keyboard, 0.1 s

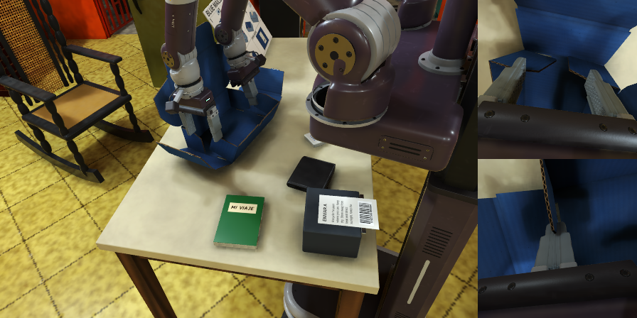R -13 582 939, 25 95 -16, -53 0 -85, 2. L -152 543 739, 9 100 -5, -83 10 54, 83. Base. Camera 634, -7 66 75, 99 11 0

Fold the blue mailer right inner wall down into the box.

R> x2 L> d1 f1 w1 j1 x5
